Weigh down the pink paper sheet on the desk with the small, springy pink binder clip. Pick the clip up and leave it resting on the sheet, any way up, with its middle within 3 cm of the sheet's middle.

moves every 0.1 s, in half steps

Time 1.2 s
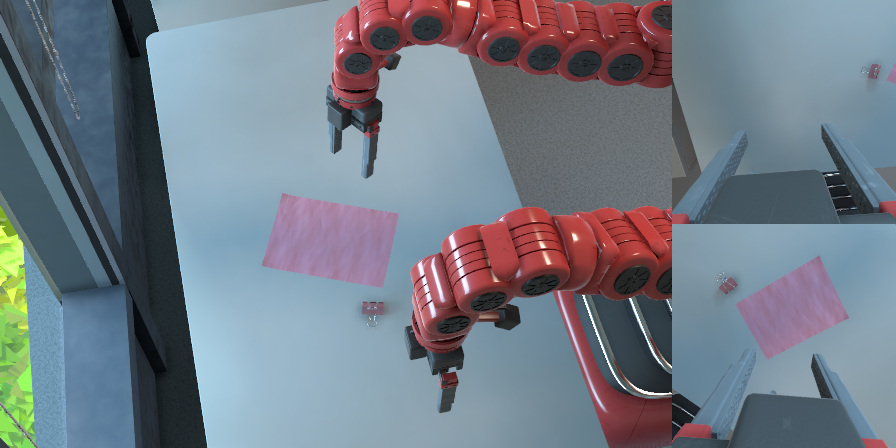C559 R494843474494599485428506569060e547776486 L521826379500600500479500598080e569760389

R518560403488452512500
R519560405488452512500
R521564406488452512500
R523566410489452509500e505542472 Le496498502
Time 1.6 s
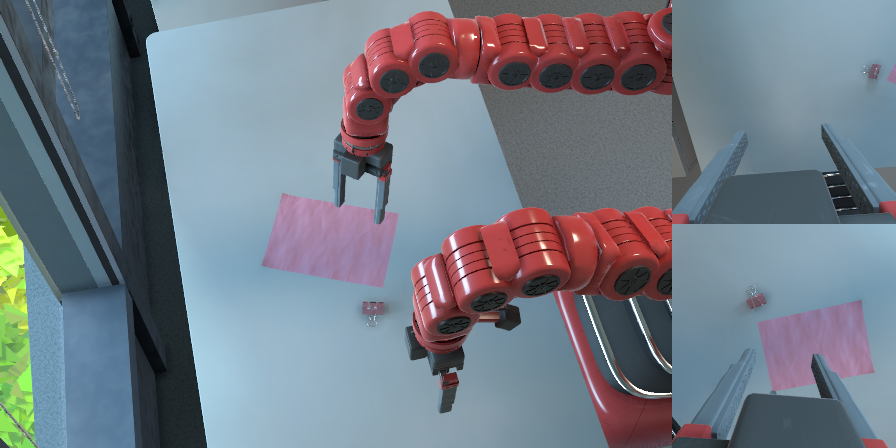C559 R497854457493597477411505546060e550781480 L521826379500600500479500598080e569760389

R524568412489452509500
R522574419489452509500
R522580423487452510500
R519574438489458509500
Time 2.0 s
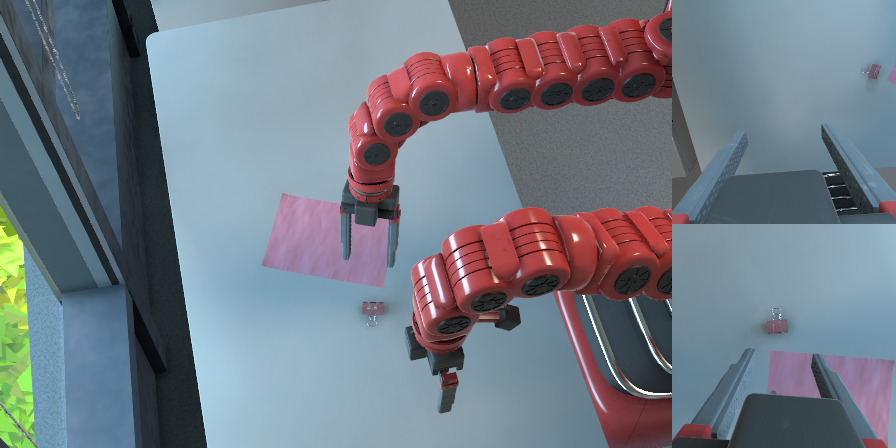C559 R500867443496595469402502519060e550789476 L521826379500600500479500598080e569760389

R514562457491466508500
R511542476493478505500
hold
hold
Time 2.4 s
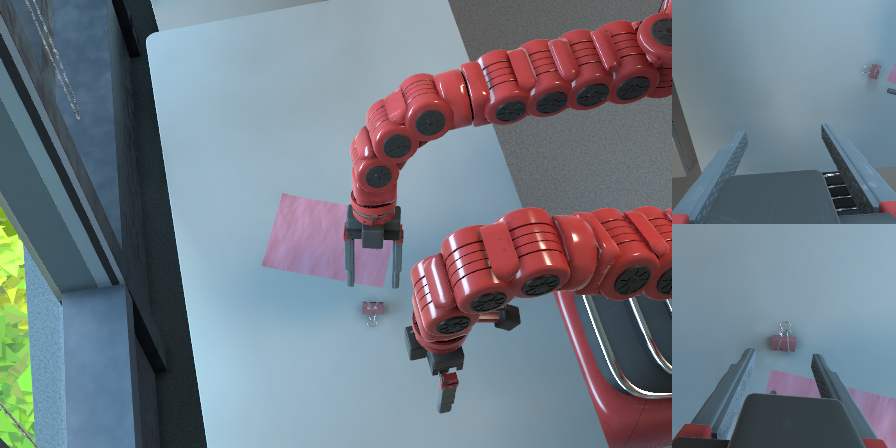C559 R501874438498594466400500506060e549794474 L521826379500600500479500598080e569760389

R503500501
hold
hold
R500524494
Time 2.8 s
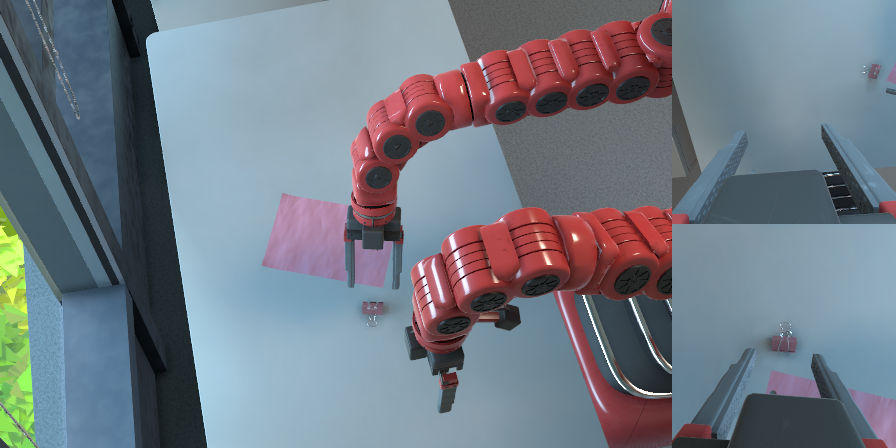C559 R501875438498594466400500506060e549794474 L521826379500600500479500598080e569760389

R500546485501498502500
R500562480
R500554480
R501538487
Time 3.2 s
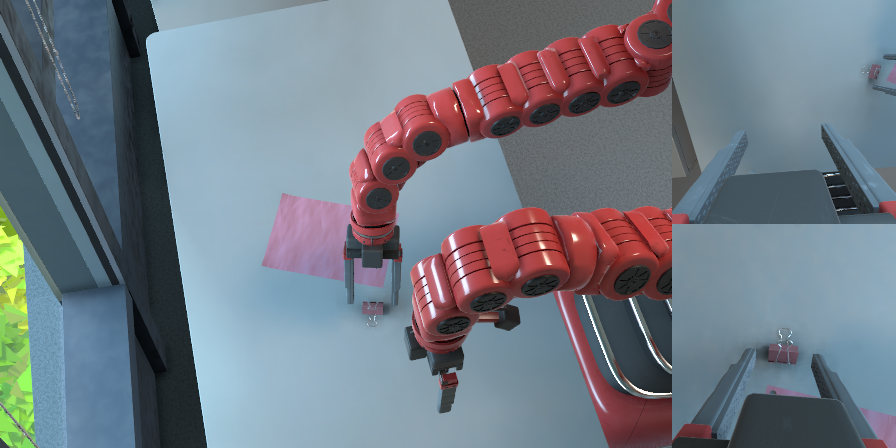C559 R501884434498594466400500505060e547800473 L521826379500600500479500598080e569760389

R503524492498500501460
R502512499498502501460
R502504499498500501460
R500500500500500500460
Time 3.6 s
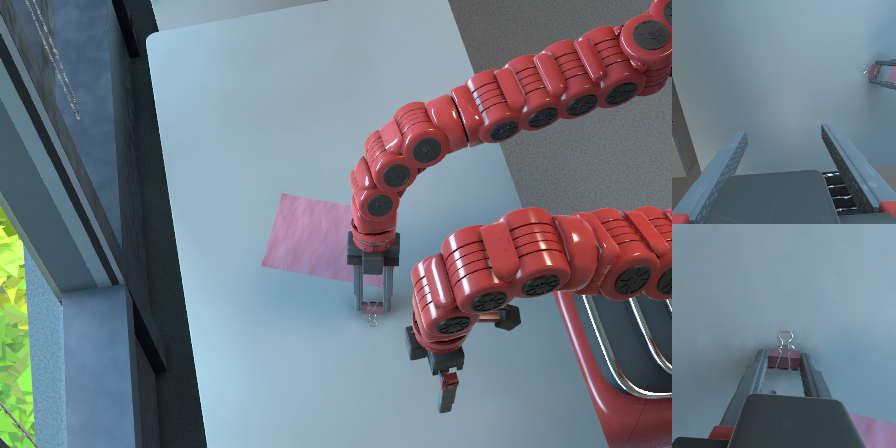C559 R501887434498594466400500506034e546803473 L521826379500600500479500598080e570760389

R501498502500500500466
hold
hold
hold
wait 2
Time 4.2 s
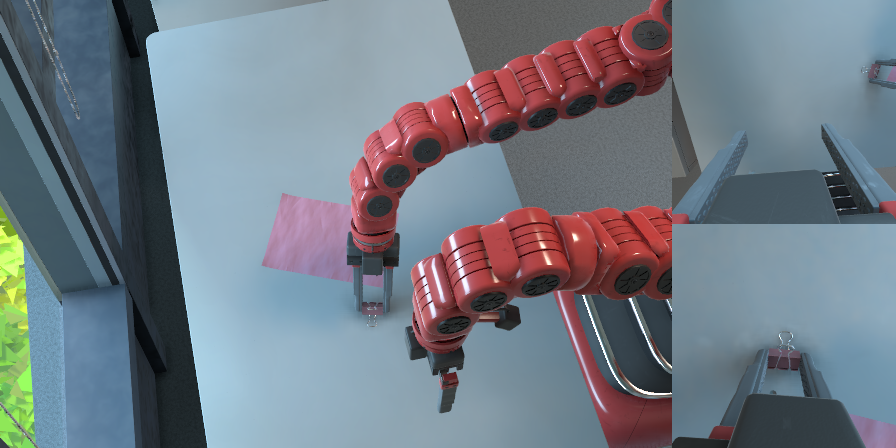C559 R501887433498594466400500506034e546803473 L521826379500600500479500598080e569760389

R502480504
R502462504
R496444510
R495440519
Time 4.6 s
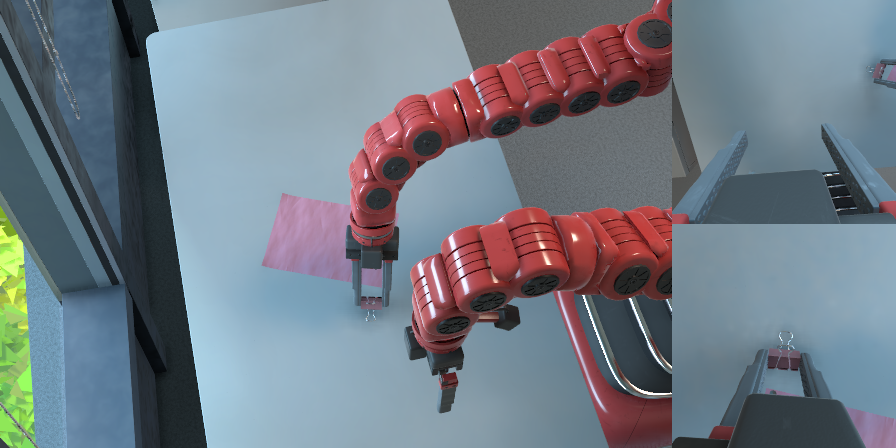C559 R500881434498594466400500506034e547800473 L521826379500600500479500598080e569760389

R493456520
R497474512
hold
hold
hold
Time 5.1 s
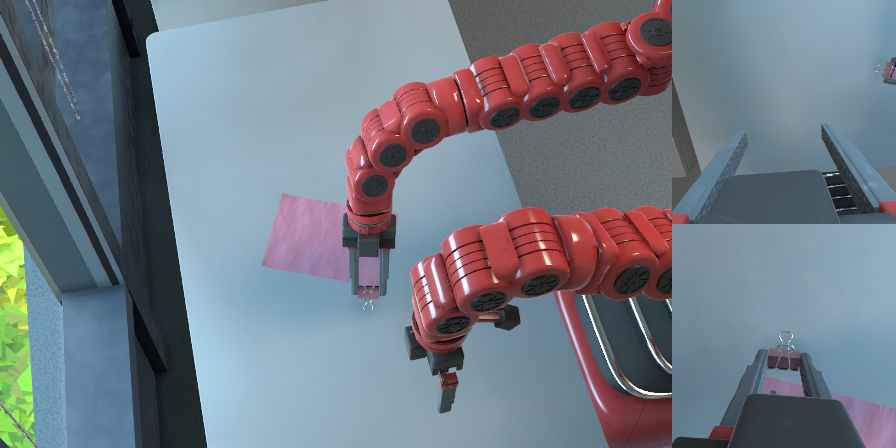C559 R499877436498594466400500506034e546797474 L521826379500600500479500598080e569760389

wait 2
R503494503
hold
R504494505
hold
